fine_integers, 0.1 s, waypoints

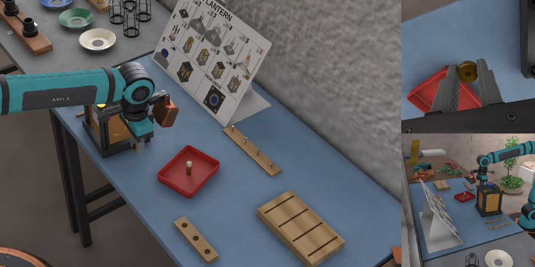R 487 -279 932, 0 0 -100, 48 88 0, 22. Base. Camera -427 -956 2105, 63 33 -70, 50 -86 4
48727,-27941,93245,7830,30406,-51,2214,0,0,0

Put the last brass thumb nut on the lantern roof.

49346,-27571,97185,5449,30931,-31,17,0,-68,-1
